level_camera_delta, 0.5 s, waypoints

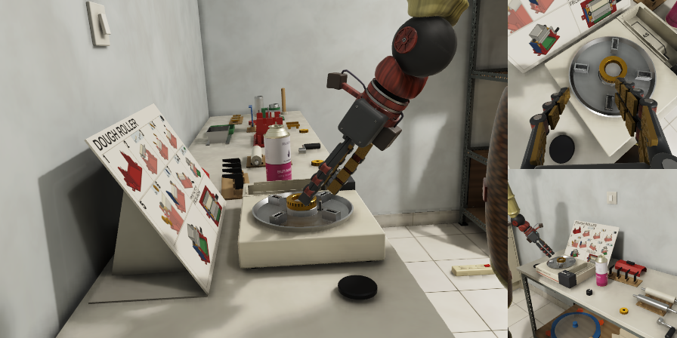R 98 236 700, -47 81 35, 58 -1 81, 75. Base. Camera 371, -2 27 96, 100 7 0

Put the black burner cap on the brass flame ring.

R532530394493483488500 B500501500
